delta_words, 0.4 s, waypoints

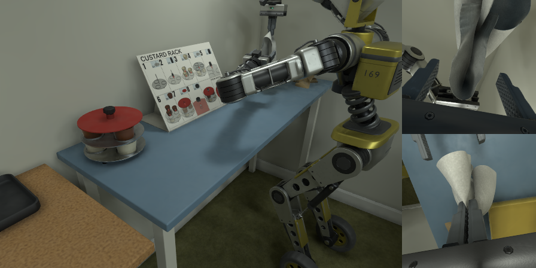R 328 162 1335, 0 100 0, -82 0 57, 2. L 290 240 1264, 50 -23 83, -86 1 52, 80. Base. Camera 463, 0 46 89, 100 0 0

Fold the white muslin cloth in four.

R up 1 tipaway 0 close 2 L right 17 up 5 away 24 tipaway 3 ccw 1 tipright 1 B500500500
